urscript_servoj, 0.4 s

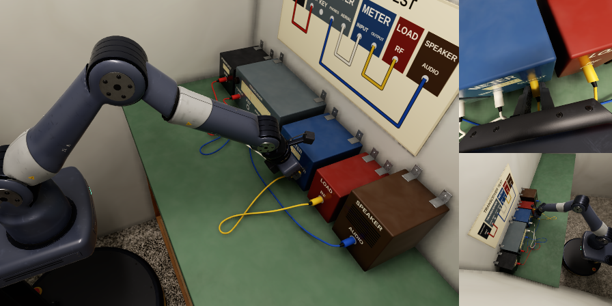R joints 14 53 64 15 31 -25, 723 -136 58, 54 0 -84, 0 -100 0, 19. Torso joints 510. Base. Camera 293 -584 730, 31 62 -72, 91 -41 4
servoj([0.2480, 0.9268, 1.1212, 0.2629, 0.5497, -0.4350])
rq_move(211)
set_torso([0.510])
set_base([0.000, 0.000, 0.0000])

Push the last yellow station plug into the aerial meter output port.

servoj([0.2488, 0.9180, 1.1310, 0.2598, 0.5526, -0.4329])
rq_move(184)
set_base([0.000, 0.000, -0.0002])
